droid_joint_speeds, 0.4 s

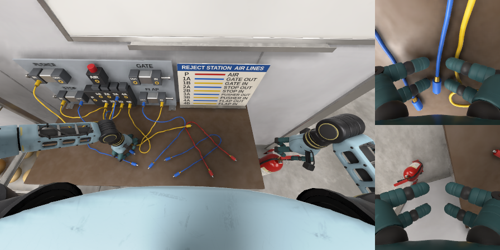R joints -38 51 25 131 55 -96 -55, 288 -386 131, 0 0 -100, 29 96 0, 20, tips 19 -18 109, 19 18 109, -19 18 109, -19 -18 109. L joints 65 67 -115 110 58 -51 -155, 331 299 -7, 0 0 -100, 85 -53 0, 20, tips 19 18 109, 19 -18 109, -19 -18 109, -19 19 109. Torso joints 834. Base. Head 1 62. Camera 117 1 675, 47 1 -88, 2 -100 0

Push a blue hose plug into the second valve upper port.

[0.01, 0.01, -0.01, -0.01, 0.00, 0.00, 0.01, 0.82, 0.000, 0.000, 0.000, 0.000, 0.000, 0.000, 0.000, 0.000, 0.000, 0.000, 0.000, 0.000, -0.02, -0.03, 0.00, -0.04, -0.01, 0.02, 0.00, 0.88, 0.000, -0.013, -0.002, 0.000, 0.014, -0.002, 0.000, 0.014, -0.002, 0.000, -0.015, -0.001, 0.000, 0.000, 0.000, 0.000, 0.00, 0.00]
